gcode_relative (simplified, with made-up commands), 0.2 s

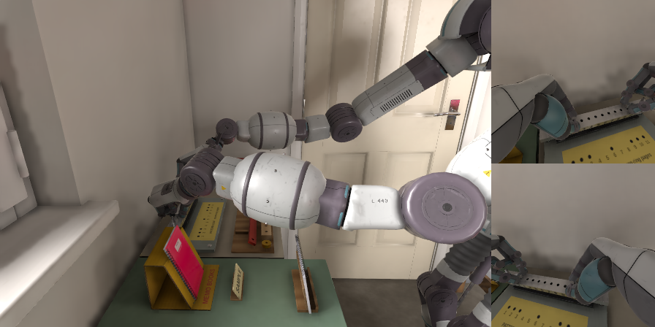R 925 -116 74, 0 63 -77, 100 1 0, 1, tips 23 43 153, 24 72 155, 9 56 78. L 920 49 75, 1 -51 -86, -100 0 -1, 0, tips 21 -45 153, 24 -74 155, 9 -56 79. Base. Camera 672 771 485, 6 -94 -34, -100 -6 -2

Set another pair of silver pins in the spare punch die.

T1 G91 G1 X0.0 Y0.0 Z0.0 A0.0 B0.0 C0.0 S1.1
T1 M100 (thumb) 0.0 -1.6 0.0
T1 M100 (index) 0.0 1.6 0.0
T2 M100 (thumb) 0.0 1.6 0.5
T2 M100 (index) 0.0 -1.6 0.6
